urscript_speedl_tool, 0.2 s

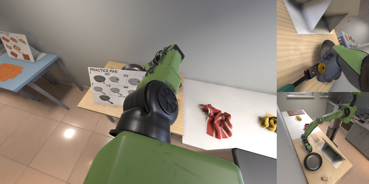R 92 627 662, -3 93 36, -95 8 -30, 43, tips 15 18 124, 24 76 125, 7 76 125, -10 40 66. Base. Head -74 56. Camera 700, 0 83 56, 100 0 0

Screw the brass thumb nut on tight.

speedl(in_tool([-0.001, -0.001, -0.002, -0.01, 0.00, -0.01]), a=5)
rq_move(141)
set_thumb([0.000, 0.000, 0.000])
set_index([0.000, 0.000, 0.000])
set_middle([0.000, 0.000, 0.000])
set_ring([0.000, 0.000, 0.000])
set_base([0.000, 0.000, 0.00])
set_head([0.00, 0.00])
